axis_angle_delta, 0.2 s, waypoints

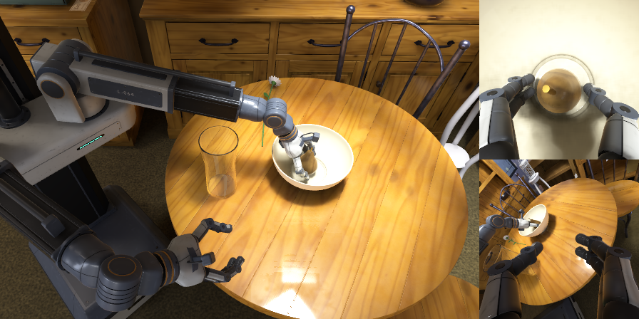R 696 165 1010, 13 85 -51, 78 -40 -48, 50, tips 0 -34 145, 12 33 146, -12 33 147. L 586 604 800, 38 32 -87, 54 -84 -8, 76, tips 0 47 145, 12 -45 147, -12 -46 147. Camera 944 -48 1692, -46 44 -77, 70 72 0

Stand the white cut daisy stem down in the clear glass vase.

right position: 0.0 0.0 0.0; thumb: 0.0 0.0 0.0; index: 0.0 0.0 0.0; middle: 0.0 0.0 0.0
left position: 0.0 0.0 0.0; rotation: 0.06 0.13 0.99 0.5; gripper: 7.8; thumb: 0.0 0.1 0.0; index: 0.0 -0.2 0.0; middle: 0.0 -0.1 0.0
